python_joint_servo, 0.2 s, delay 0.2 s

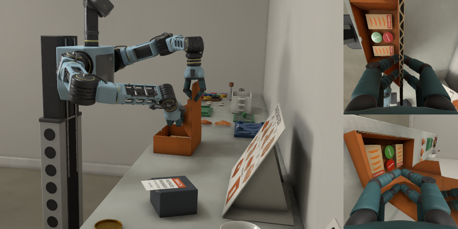R joints 70 58 -81 102 127 -51 -65, 468 -83 145, 1 82 -57, 0 57 82, 0, tips 18 -6 130, 19 7 130, -19 5 129, -19 -7 131. L joints 109 3 -101 63 107 -88 -122, 530 -24 232, 7 0 -100, 100 0 7, 0, tips 19 4 130, 19 -8 131, -19 -8 130, -19 4 130. Torso joints 669. Base. Camera 865 -1739 502, -24 95 -19, 97 25 2
right.servo_j([1.227, 1.010, -1.410, 1.788, 2.208, -0.896, -1.140])
right.gripper.move(0.000)
right.move_thumb(0.018, -0.006, 0.130)
right.move_index(0.019, 0.007, 0.130)
right.move_middle(-0.019, 0.005, 0.129)
right.move_ring(-0.019, -0.007, 0.131)
left.servo_j([1.898, 0.051, -1.757, 1.098, 1.876, -1.534, -2.121])
left.gripper.move(0.000)
left.move_thumb(0.019, 0.004, 0.130)
left.move_index(0.019, -0.008, 0.131)
left.move_middle(-0.019, -0.008, 0.130)
left.move_ring(-0.019, 0.004, 0.130)
torso.move(0.669)
base.move(0.000, 0.000, 0.000)

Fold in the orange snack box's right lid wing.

right.servo_j([1.274, 0.869, -1.440, 1.642, 2.216, -0.902, -1.139])
right.move_thumb(0.018, -0.004, 0.130)
right.move_index(0.019, 0.004, 0.129)
right.move_middle(-0.019, 0.003, 0.129)
right.move_ring(-0.019, -0.004, 0.129)
left.servo_j([1.883, 0.050, -1.765, 1.096, 1.870, -1.521, -2.125])
left.move_thumb(0.019, -0.023, 0.111)
left.move_index(0.019, 0.033, 0.098)
left.move_middle(-0.019, 0.029, 0.101)
left.move_ring(-0.019, -0.032, 0.099)
torso.move(0.668)
